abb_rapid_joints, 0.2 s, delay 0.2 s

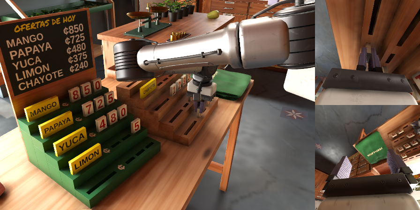R joints 121 63 -96 130 -65 98 -113, 359 -269 429, 0 0 -100, 0 100 0, 94. L joints 72 29 -104 113 67 -76 22, 400 78 71, -1 0 -100, 92 39 -1, 9. Torso joints 466. Camera -179 747 573, 68 -54 -49, -62 -78 1
T_ROB_R: MoveAbsJ [121.5,63.1,-96.1,129.5,-65.0,97.9,-112.6], vmax, fine, tool0;
T_ROB_R: g_MoveTo 94.0;
T_ROB_L: MoveAbsJ [72.4,29.2,-103.8,112.8,66.9,-76.0,21.6], vmax, fine, tool0;
T_ROB_L: g_MoveTo 8.9;
Set_torso [465.8];

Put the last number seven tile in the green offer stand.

T_ROB_R: MoveAbsJ [121.4,63.1,-96.1,129.6,-65.0,97.8,-112.5], vmax, fine, tool0;
T_ROB_L: MoveAbsJ [78.1,33.5,-101.8,120.8,72.1,-79.4,21.7], vmax, fine, tool0;
T_ROB_L: g_MoveTo 0.0;
